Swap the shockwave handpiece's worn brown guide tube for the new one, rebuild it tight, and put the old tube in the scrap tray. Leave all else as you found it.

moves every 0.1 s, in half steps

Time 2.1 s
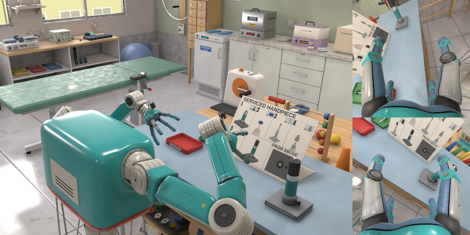C522 R547645535540565565565531430126t500427623i572500623m500572623r428500623e533643436 L486664610571551452463469412126t500573623i573500623m500427623r427500623e402686658

R500498498 L500498498
R500494498 L500494498
R498484498e498484498 L498484498e492476510
R498472500e500476500 L498472500e485454514
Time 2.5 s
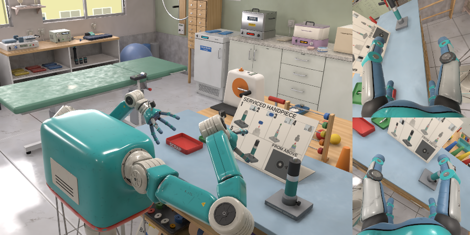C522 R547643535540565565565531430126t500427623i572500623m500572623r428500623e533642436 L486661610571552452464469412126t500573623i573500623m500427623r427500623e401684659

R498462498e505474503 L498460500e484444512
R500454498e508470507 L500452498e488440511
R500446498e508462509 L500446498e492434512
R500446500e508462507 L498448500e494440510
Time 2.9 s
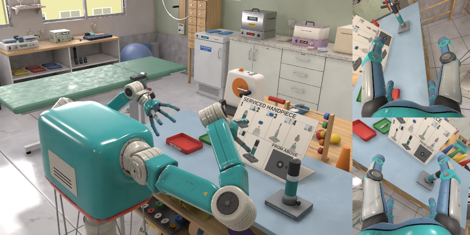C522 R547632535540565565565531430126t500427623i572500623m500572623r428500623e534635438 L486651609571552452463469412126t500573623i573500623m500427623r427500623e399670662

R498456500e503466505 L498456500e493452504
R498460498e502468502 L500460500e492454502
R500460498e502468502 L500460500e493452504
R500460500e503468503 L500460498e495454503
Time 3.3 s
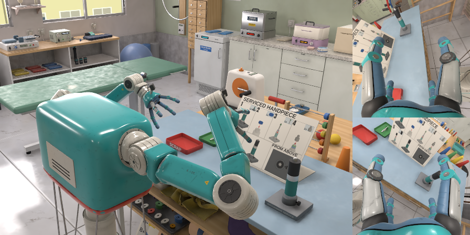C522 R547624535540565565565531430126t500427623i572500623m500572623r428500623e535627438 L486642610571552452463469412126t500573623i573500623m500427623r427500623e398659662

R500458500e503468503 L500458498e494454501
R500454498e503464503 L500454500e495450503
R498458498e502466502 L498458500e492454502
R498458498e503466503 L498458500e494454501
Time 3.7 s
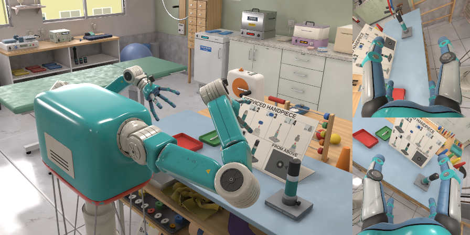C522 R547615535540565565565531430126t500427623i572500623m500572623r428500623e536619439 L486633610571552452463469412126t500573623i573500623m500427623r427500623e396648663

R500456500e503464503 L500456498e495452503
R500454500e503464503 L500454498e495450503
R500456498e503466505 L498454500e493450504
R498458498e503468505 L498458500e493450504
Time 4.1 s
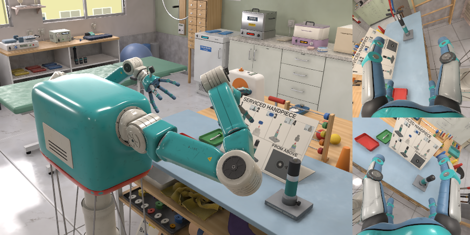C522 R547605535540565565565531430126t500427623i572500623m500572623r428500623e537611440 L486624610571552452463469412126t500573623i573500623m500427623r427500623e395637664

R498464500e503474505 L500466498e492456502
R500476500e503486505 L500476498e492466502
R500488498e503498505 Le493480504
hold
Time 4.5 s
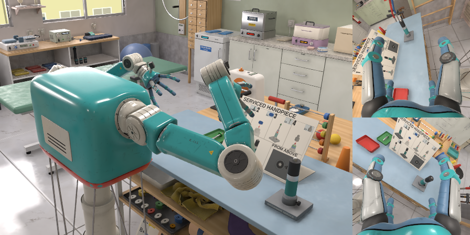C522 R547602535539565565565531430126t500427623i572500623m500572623r428500623e537607441 L486620610571552452463469412126t500573623i573500623m500427623r427500623e394630664

hold
hold
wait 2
B500500497
B500500492
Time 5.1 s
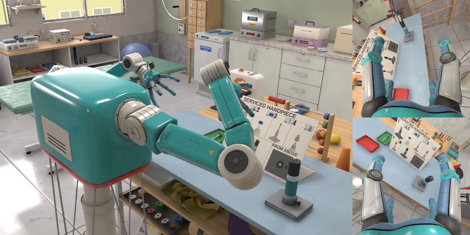C522 R547601535540565565565531430126t500427623i572500623m500572623r428500623e537607441 L486620610571552452463469412126t500573623i573500623m500427623r427500623e394629664

B501500483
B501500475
B501499468
L500496498 B501498463
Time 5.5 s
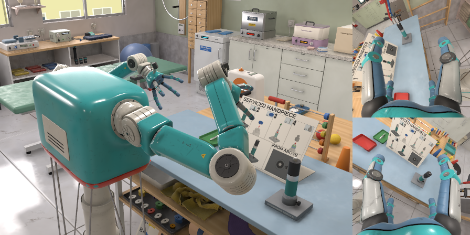C522 R546601527544565562560531426126t500427623i572500623m500572623r428500623e531607435 L490620606568552447458469415126t500573623i573500623m500427623r427500623e402629667

B502497457
R500498498 B502496451
B502495445
B502493442
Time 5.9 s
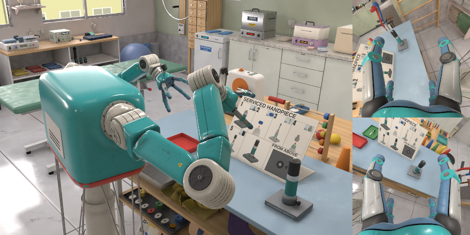C522 R543601510552565555548531418126t500427623i572500623m500572623r428500623e514608422 L500620597559552438446469422126t500573623i573500623m500427623r427500623e422629670

B502492438
R502498500 L502498498 B503490433
B504488430
R500498498500502500500 B504486429
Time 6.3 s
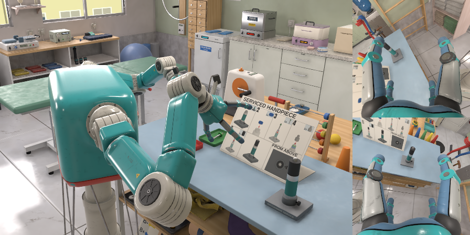C522 R535601488563565543530531410126t500427623i572500623m500572623r428500623e488608407 L511620581545552427431469435126t500573623i573500623m500427623r427500623e450629669

B504484428
B505482424
B506480421
B507477425
